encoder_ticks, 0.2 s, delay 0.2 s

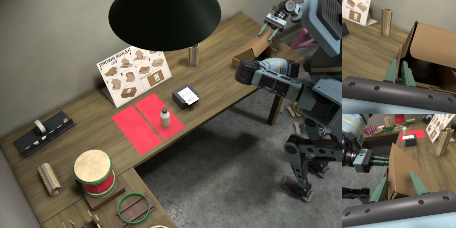R joints 81 36 -34 100 105 -71 -49, 546 -94 171, 2 91 -41, 100 -1 2, 53. L joints 129 15 -119 132 17 -107 125, 497 61 113, 92 3 -39, 3 -100 1, 14. Torso joints 257. Base. Camera -76 1363 1531, 40 -44 -81, -76 -65 -3
2968,2458,1663,3182,3237,1237,1486,53,3517,2222,698,3548,2245,834,3466,14,257,0,0,2048

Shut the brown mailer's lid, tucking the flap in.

2945,2469,1668,3212,3218,1257,1459,52,3523,2284,696,3559,2271,805,3488,14,257,0,0,2048
